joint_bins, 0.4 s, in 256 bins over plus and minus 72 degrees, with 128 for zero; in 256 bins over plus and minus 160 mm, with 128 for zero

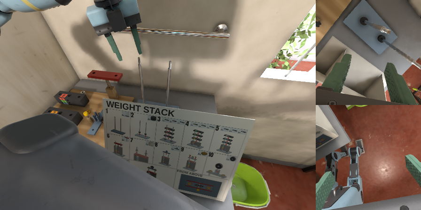R joints 148 67 -75 130 -47 114 -106, 280 -292 368, 0 0 -100, 0 -100 0, 110. L joints 146 57 -91 109 109 -98 -81, 455 277 352, 18 -8 -98, 69 -70 18, 52. Torso joints 428. Base. Head 27 48. Camera 173 36 516, 60 30 -74, 45 -89 0

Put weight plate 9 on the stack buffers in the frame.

128 128 128 128 128 128 128 255 132 129 125 128 131 121 146 122 127 128 128 128 128 128
